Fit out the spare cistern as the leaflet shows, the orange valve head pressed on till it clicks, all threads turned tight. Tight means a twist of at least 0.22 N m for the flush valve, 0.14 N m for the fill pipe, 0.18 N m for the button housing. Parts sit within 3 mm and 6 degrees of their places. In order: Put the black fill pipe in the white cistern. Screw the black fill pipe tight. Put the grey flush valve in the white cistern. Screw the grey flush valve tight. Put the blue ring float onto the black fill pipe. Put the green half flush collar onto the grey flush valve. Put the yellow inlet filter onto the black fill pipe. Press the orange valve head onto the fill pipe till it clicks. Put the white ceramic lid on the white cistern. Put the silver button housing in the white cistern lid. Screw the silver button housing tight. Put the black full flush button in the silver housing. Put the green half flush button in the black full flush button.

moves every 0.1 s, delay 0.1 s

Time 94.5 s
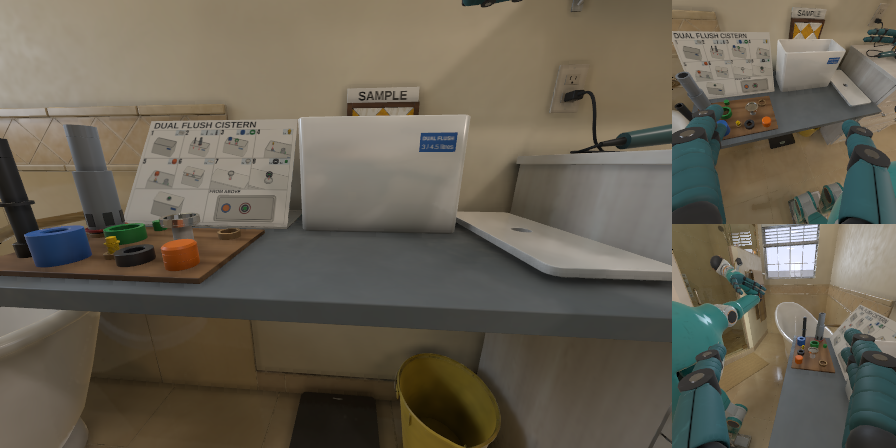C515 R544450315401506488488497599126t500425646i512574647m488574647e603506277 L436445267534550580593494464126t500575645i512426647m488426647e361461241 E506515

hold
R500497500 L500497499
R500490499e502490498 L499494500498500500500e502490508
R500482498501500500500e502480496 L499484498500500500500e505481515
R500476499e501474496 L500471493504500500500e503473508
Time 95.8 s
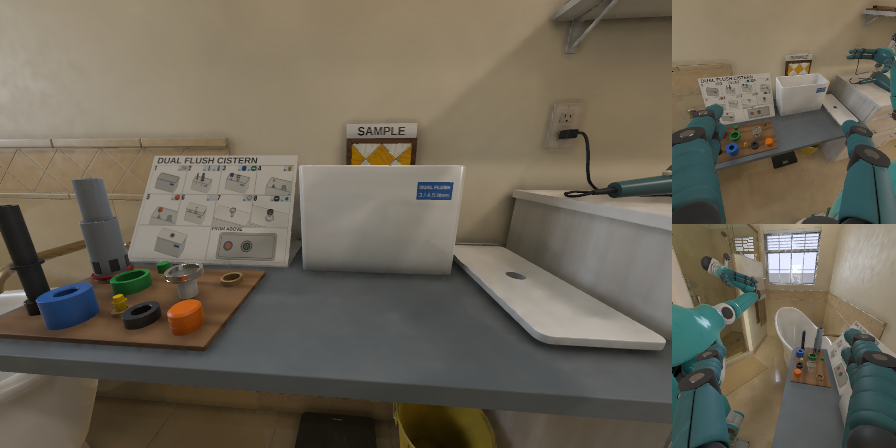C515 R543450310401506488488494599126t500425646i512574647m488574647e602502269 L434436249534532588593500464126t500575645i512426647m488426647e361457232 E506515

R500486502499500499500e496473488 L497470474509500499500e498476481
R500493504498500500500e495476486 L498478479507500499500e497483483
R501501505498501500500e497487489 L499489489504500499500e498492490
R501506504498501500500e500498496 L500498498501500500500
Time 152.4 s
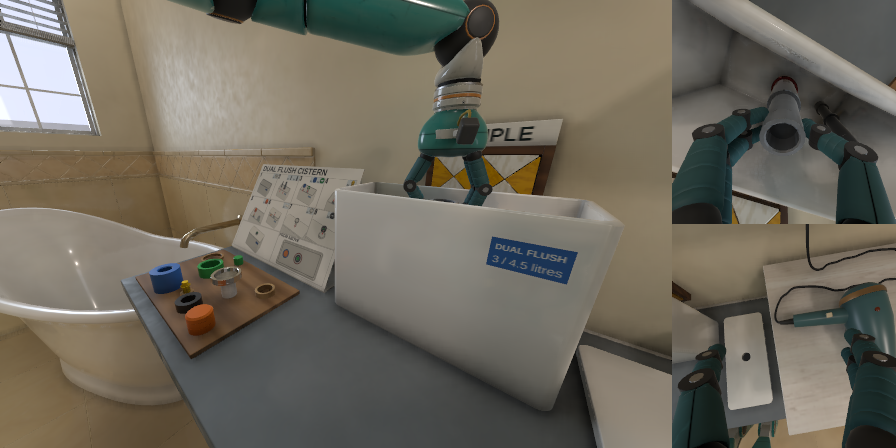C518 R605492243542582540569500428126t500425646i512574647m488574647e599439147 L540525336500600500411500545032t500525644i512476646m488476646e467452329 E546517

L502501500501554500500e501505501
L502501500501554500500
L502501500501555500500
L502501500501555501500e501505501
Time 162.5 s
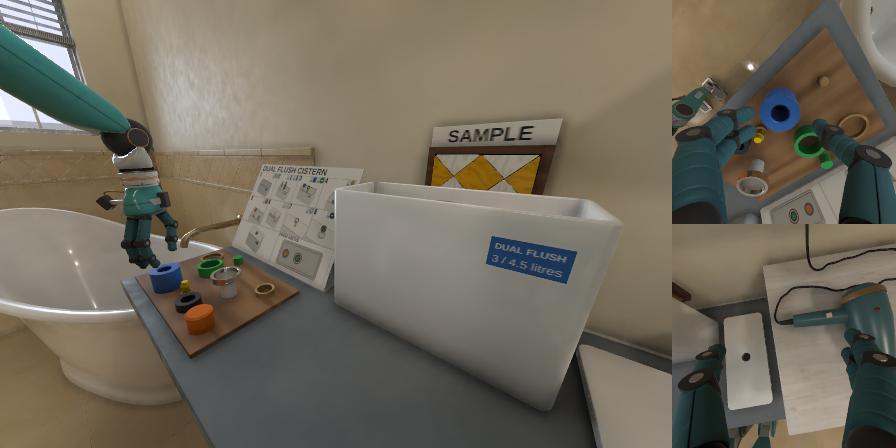C518 R605492243542581540569500428126t500425646i512574647m488574647e599439147 L401553359501600501488500599062t500540645i512461646m488461646e385450303 E546517

L502523498t500496500i500503500m500503500
L500519499t500500501i500500501m500500501
L500511500i500501500m500501500
Lt500501500
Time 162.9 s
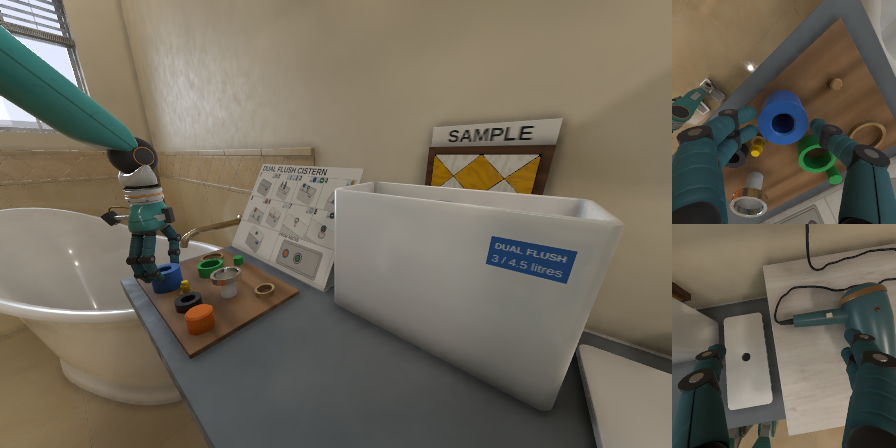C518 R605492243542582540569500428126t500425646i512574647m488574647e599439147 L402562358500600500488500599060t500539646i512462647m488462647e388452307 E546517

L500500500
Lt500496500i500504500m500504500
Lt500495500i500505500m500505500
Lt500495500i500505500m500505500
Lt500495500i500505500m500505500
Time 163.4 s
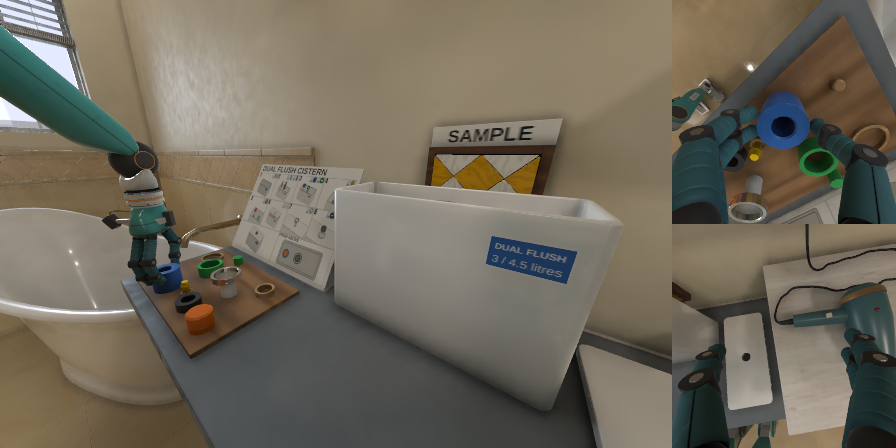C518 R605492243542581540569500428126t500425646i512574647m488574647e599439147 L402563358500600500488500599053t500536646i512466647m488466647e388452307 E546517

Lt500494499
Lt500482495i500513497m500513497
Lt500472490i500521494m500521494
Lt500473491i500522494m500522494
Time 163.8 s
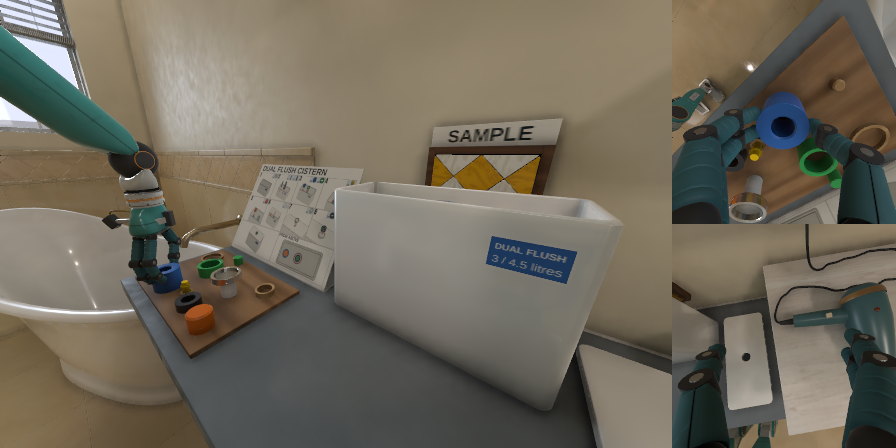C518 R605492243542581540569500428126t500425646i512574647m488574647e599439147 L402563358500600500488500599047t500532645i512468646m488468646e388452307 E546517

hold
Lt500476493i500520495m500520495
Lt500477494i500519496m500519496
L500498500t500478494i500518496m500518496
L500488500500496500500t500479494
L502474499499490500500i500517496m500517496
L511461498499484500500t500480494e486495481
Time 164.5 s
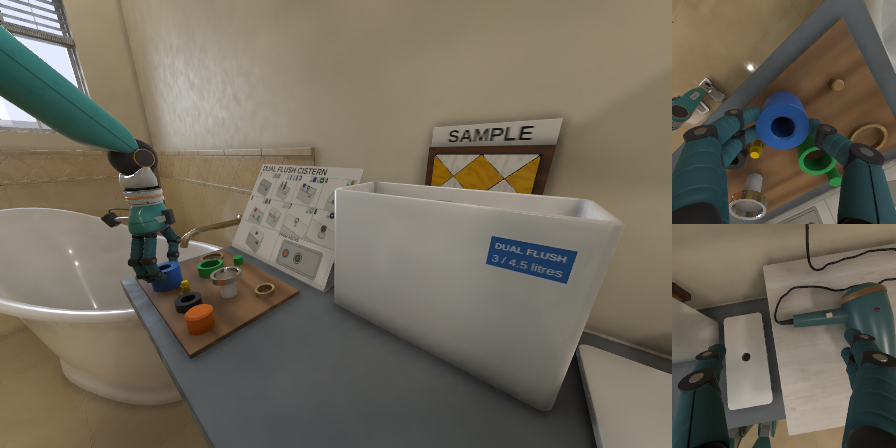C518 R605492243542581540569500428126t500425646i512574647m488574647e599439147 L402559358500600500483500599047t500532645i512468646m488468646e385450304 E546517

L523453499500480500500t500480495
L536454499499478500500
L546459498499477500500
L550461498499477500500
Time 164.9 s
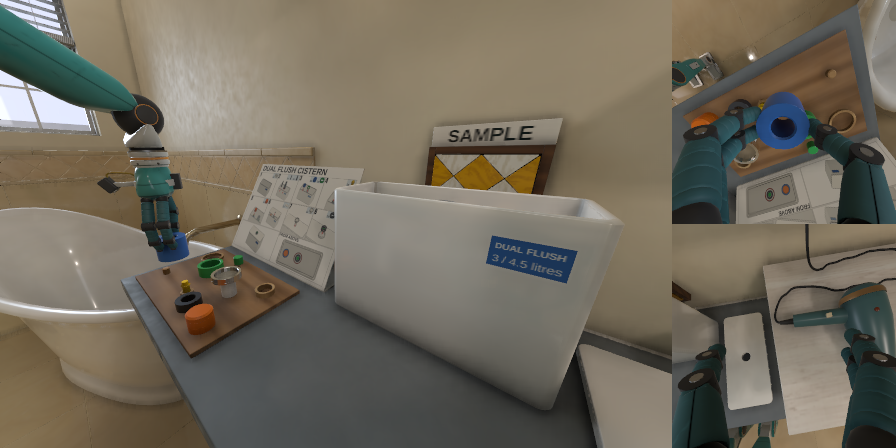C517 R605492243542581540569500428126t500425646i512574647m488574647e599439147 L414539358499600500454500589047t500532645i512468646m488468646e383448299 E546517

L551461498499477499500
L551461498499478499500t500480495i500516497m500516497
L551461498499478500500
L552462499499477500500
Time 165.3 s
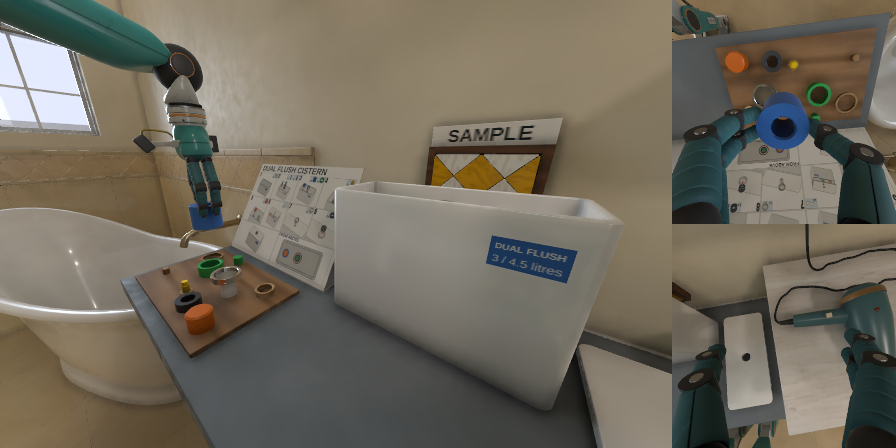C518 R605492243542581540569500428126t500425646i512574647m488574647e599439147 L437522358499600500427499568047t500532645i512468646m488468646e388448306 E546517

L553465499499477500500t500481495
L556470498499477499500i500515496
L558474497499477499500m500515496
L560480498500476500500e543497525
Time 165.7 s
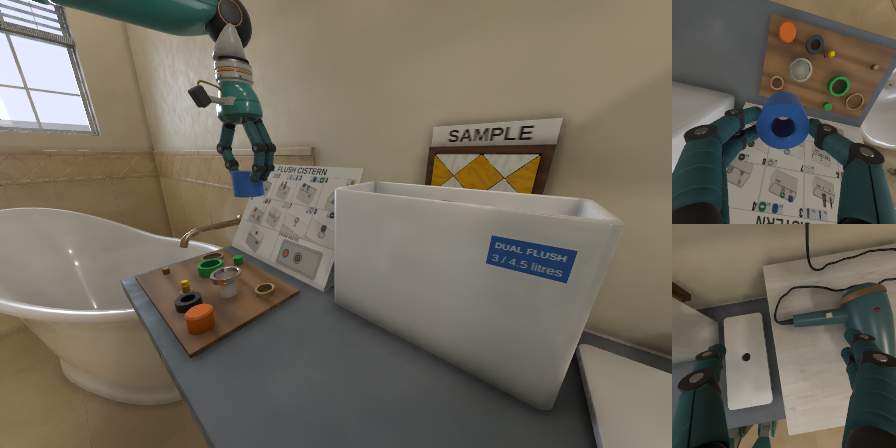C518 R605492243542581540569500428126t500425646i512574647m488574647e599439147 L461507358500600500408500539047t500532645i512468646m488468646e402448318 E546517

L562485498500475500500e547494524
L563491498500475500500
L563498498499476500500
L561497499500478499500
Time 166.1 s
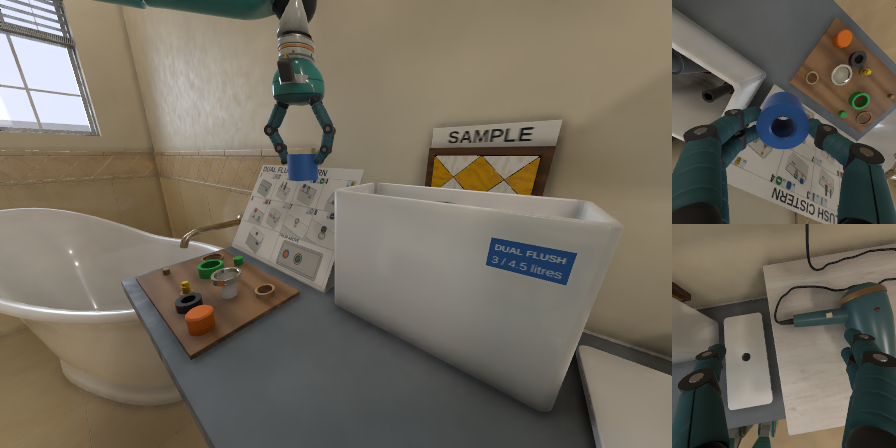C518 R605492243542582540569500428126t500425646i512574647m488574647e599439147 L488502357499600499400499502047t500532645i512468646m488468646e424447328 E546517

L556499498500480500500
L541502498500484500500
L526504499501489499500
L512503501501495499500
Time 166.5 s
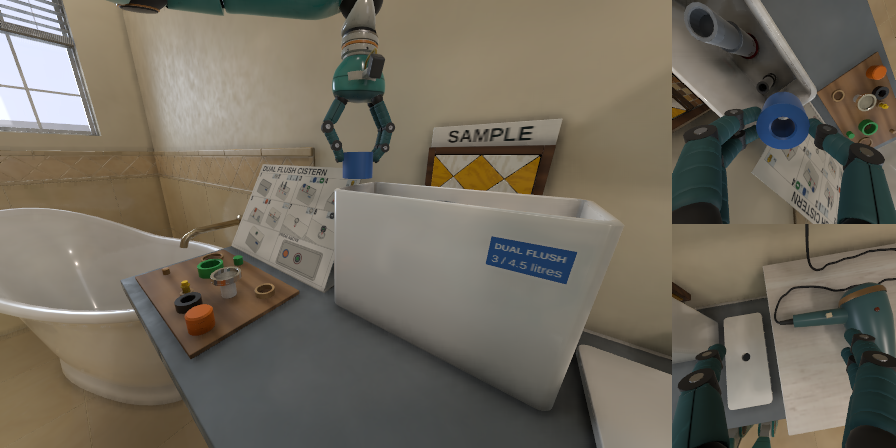C518 R605492243542582540569500428126t500425646i512574647m488574647e598439147 L510503357499600499403499475047t500532645i512468646m488468646e442448331 E546517

L504501501500498500500
hold
hold
hold
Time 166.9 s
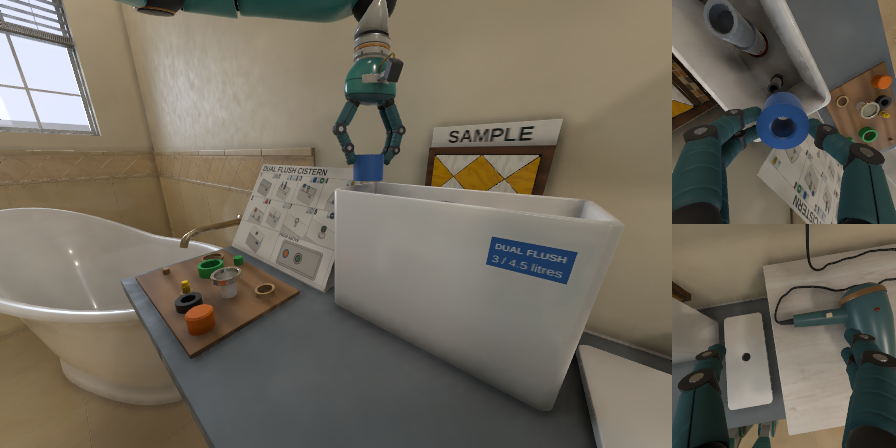C518 R605492243542581540569500428126t500425646i512574647m488574647e598439147 L512503357499600500404499472047t500532645i512468646m488468646e443448331 E546517

hold
hold
L506510497e503500500
L512519494
L513523493
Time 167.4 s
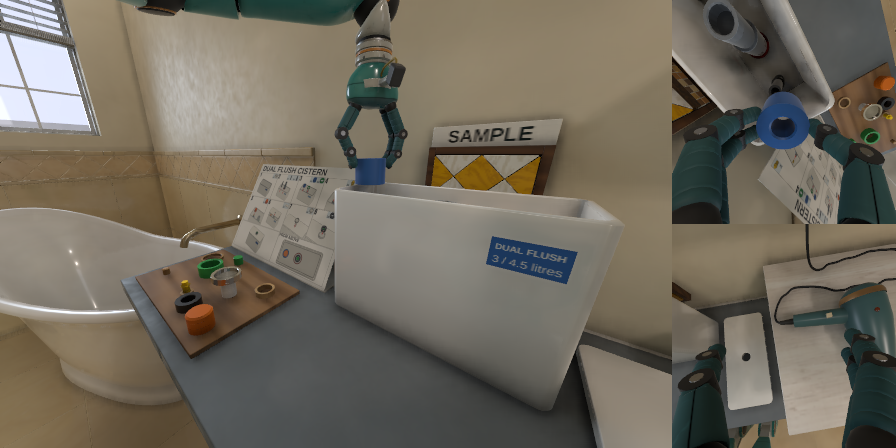C518 R605492243542582540569500428126t500425646i512574647m488574647e599439147 L515507356499600499404499472047t500532645i512468646m488468646e445449331 E546517

L512523494
L507522496500499499500
L502518499
L500514500
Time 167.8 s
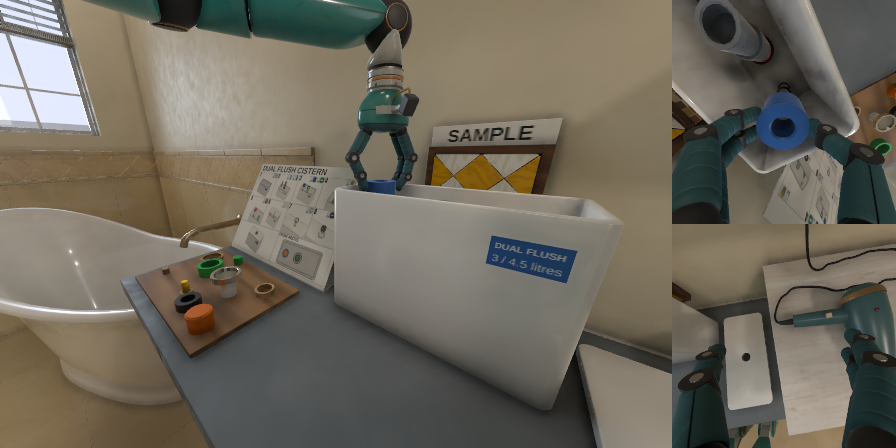C518 R605492243542581540569500428126t500425646i512574647m488574647e599439147 L518516354500600500404499471047t500532645i512468646m488468646e447452332 E546517

L500511500
L500506500
L500502500
hold
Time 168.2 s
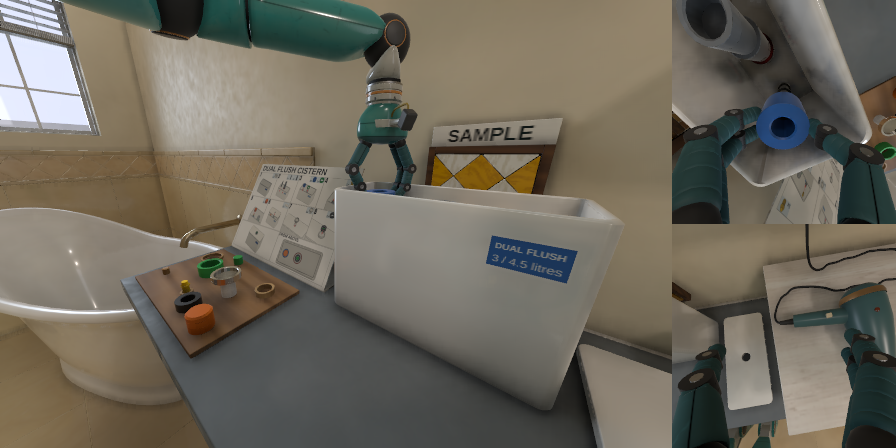C518 R605492243542581540569500428126t500425646i512574647m488574647e599439147 L518520354500600500404500471047t500532645i512468646m488468646e447454332 E546517

hold
L501511500
L501522500
L500530501e503509502
L500531501
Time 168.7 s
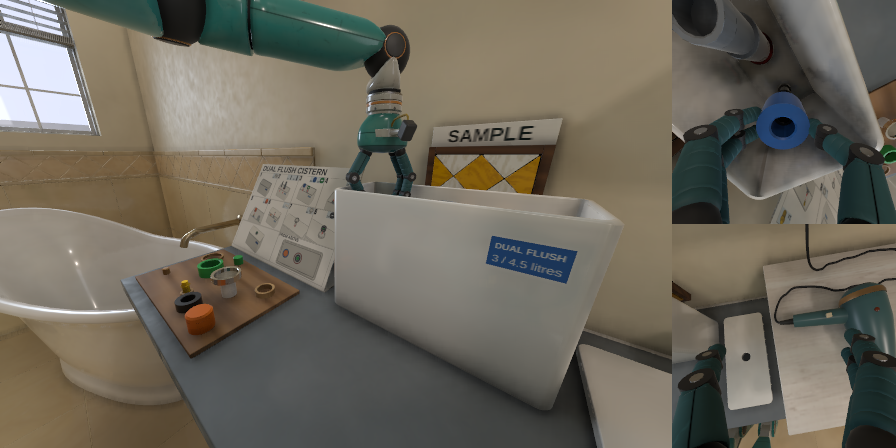C518 R605492243542582540569500428126t500425646i512574647m488574647e599439147 L518526354500600499404499471047t500532645i512468646m488468646e448457333 E546517

L500530500
L501526501
L501520501
L500513501
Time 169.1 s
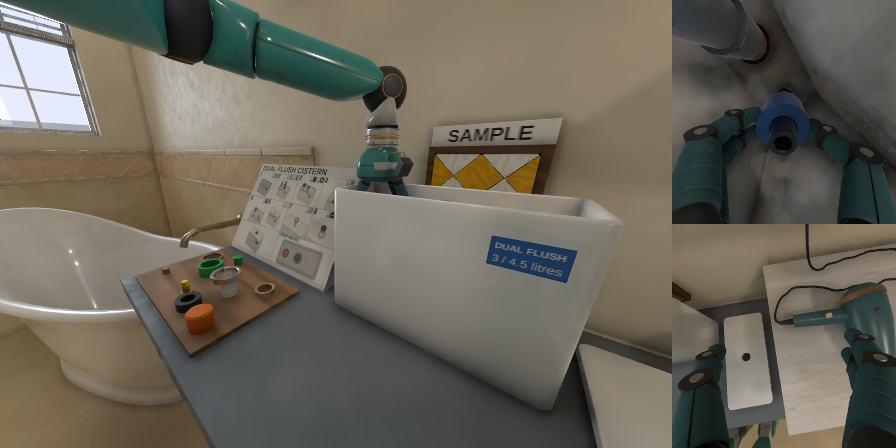C518 R605492243542581540569500428126t500425646i512574647m488574647e599439147 L518538354499600499404499471047t500533645i512468646m488468646e449462334 E546517

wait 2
L500501501t500485497i500511498m500511498
Lt500495499i500504499m500504499
Lt500501500i500499500m500499500
Lt500502500i500498500m500498500
Lt500503500i500497500m500497500
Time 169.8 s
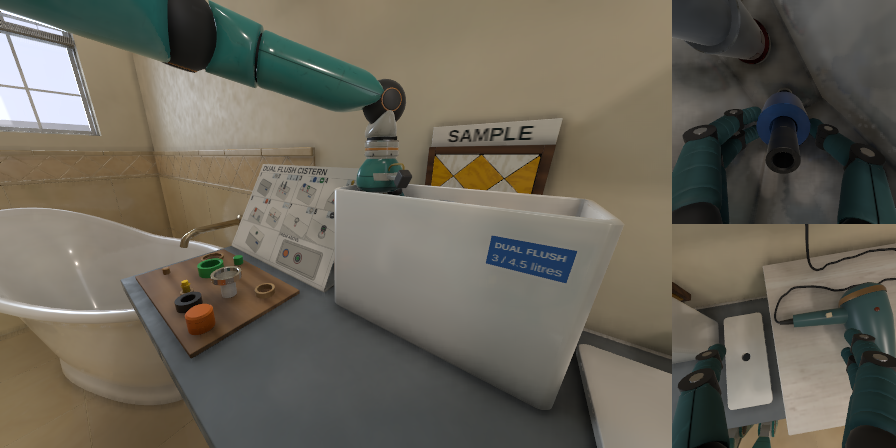C517 R605492243542581540569500428126t500425646i512574647m488574647e599439147 L518541354500600499404500471050t500535645i512467646m488467646e449462334 E546517

Li500497500m500497500
L500500500t500502500
Li500498500m500498500
L500498499
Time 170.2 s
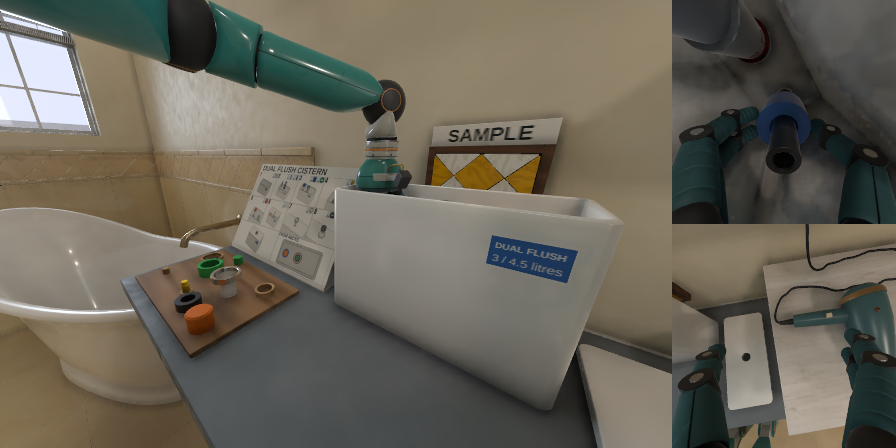C518 R605492243542581540569500428126t500425646i512574647m488574647e599439147 L518541354500600500404500471056t500537645i512464646m488464646e449462334 E546517

L500488499500501500500
L500475500500503500500
L500459500500505500500
L499448499500506500500e496476495
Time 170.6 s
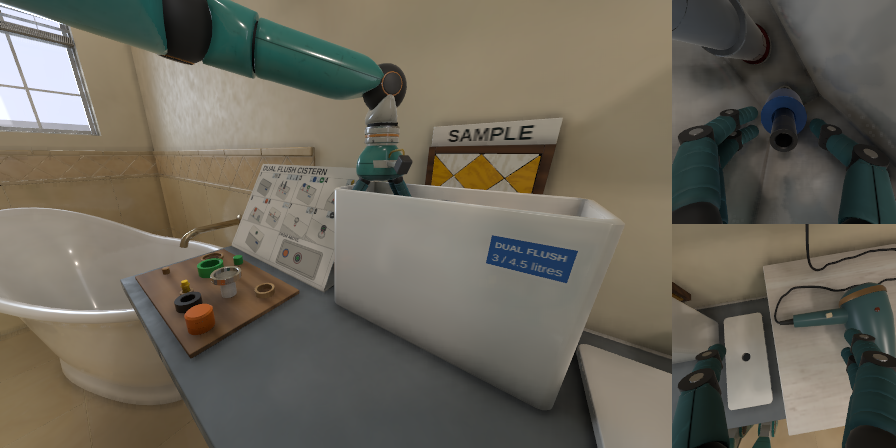C518 R605492243542581540569500428126t500425646i512574647m488574647e599439147 L518530354500600500403500475057t500538645i512464646m488464646e448458333 E546517

L495442500500507500500
L488442502500507501500t500504500i500496500m500496500
L472454505500508501500
L457466510500509500500
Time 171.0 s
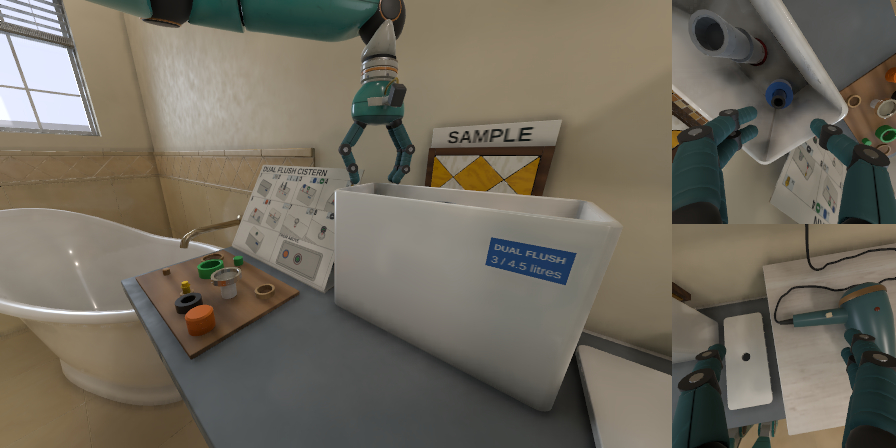C518 R605492243542582540569500428126t500425646i512574647m488574647e598439147 L512507355500600500401500486062t500540645i512461646m488461646e441449331 E546517

L445482512500508500500
L440495513500507500500
L440503514500507500500
L441508514500507500500
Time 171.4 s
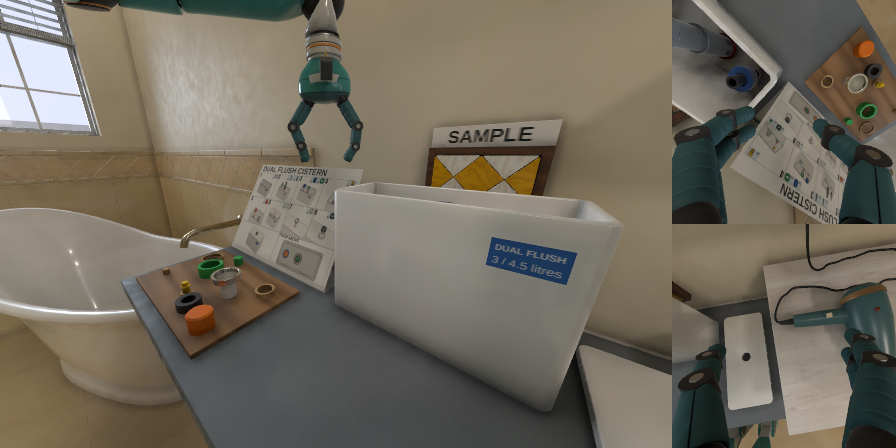C518 R605492243542581540570500428126t500425646i512574647m488574647e599439147 L486502360500600500400500498064t500541645i512460646m488460646e420448326 E546517

L443515514500506501500
L444522513500506501500
L448530513500507500500
L451536512500507500500
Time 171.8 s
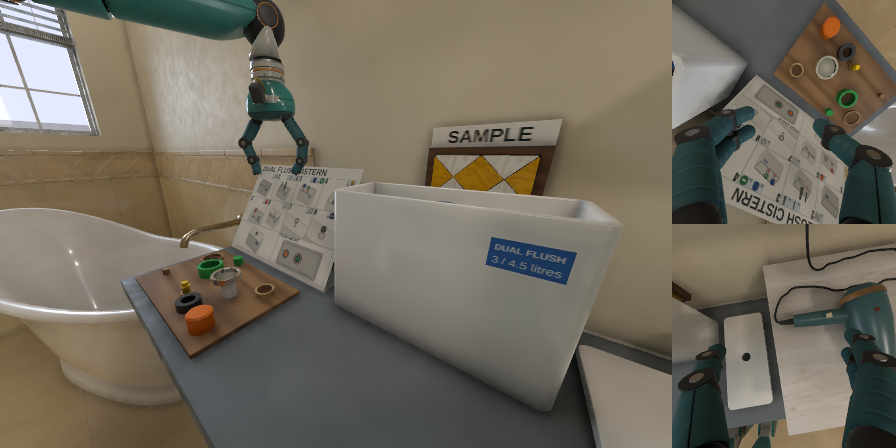C518 R605492243542581540570500428126t500425646i512574647m488574647e598439147 L462512366500600500400500508064t500541645i512460646m488460646e403450319 E546517

L453539511501507500500
L454539511501506500500
L454539512500506500500
L453540512500507500500
